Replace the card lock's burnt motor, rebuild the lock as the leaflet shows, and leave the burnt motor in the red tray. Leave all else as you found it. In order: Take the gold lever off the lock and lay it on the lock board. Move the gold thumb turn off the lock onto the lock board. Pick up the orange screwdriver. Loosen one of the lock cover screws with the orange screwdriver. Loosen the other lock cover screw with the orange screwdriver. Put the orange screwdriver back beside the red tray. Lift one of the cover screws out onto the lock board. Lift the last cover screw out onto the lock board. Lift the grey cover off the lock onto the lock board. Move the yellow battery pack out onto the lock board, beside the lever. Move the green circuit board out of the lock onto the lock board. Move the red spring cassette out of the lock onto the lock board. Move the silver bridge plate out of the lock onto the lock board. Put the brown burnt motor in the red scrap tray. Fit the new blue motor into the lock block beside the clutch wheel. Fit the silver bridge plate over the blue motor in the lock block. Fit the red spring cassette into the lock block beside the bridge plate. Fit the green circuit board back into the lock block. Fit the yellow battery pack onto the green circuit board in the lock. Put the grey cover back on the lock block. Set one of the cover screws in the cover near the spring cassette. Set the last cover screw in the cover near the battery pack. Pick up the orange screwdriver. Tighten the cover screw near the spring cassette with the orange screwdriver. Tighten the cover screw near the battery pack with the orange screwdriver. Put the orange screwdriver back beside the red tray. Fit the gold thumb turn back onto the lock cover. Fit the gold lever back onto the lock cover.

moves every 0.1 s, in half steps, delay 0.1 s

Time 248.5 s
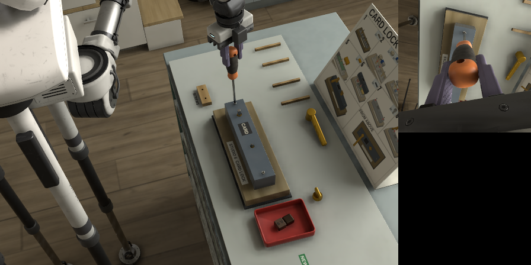C550 R502724497500600499590500543031e432688550

R501502498498620499500e500502500
R501502498498620501500e506508502
R502502499498620501500e502500501
R502502499498618501500e502502501
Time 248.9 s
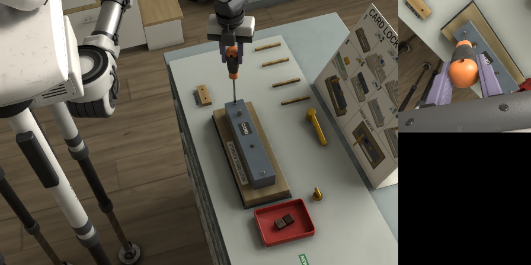C550 R502724497500600500590500457031e433687550

R501502498498618501500e502504501
R501502498498620501500e498496499
R500502500498620501500e501504502
R498502499498612499500e498502501
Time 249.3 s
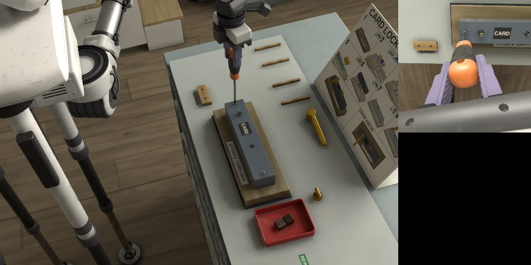C550 R502724496499600500525500403031e433687550

R501502498498570499500
R501502498500526500500
hold
R500502500498500499500
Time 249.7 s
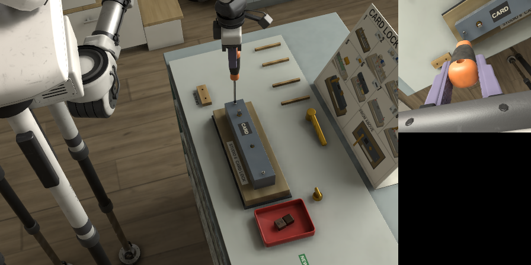C550 R502724496499600501494501400031e433687549

Re496498501
hold
hold
R500494500
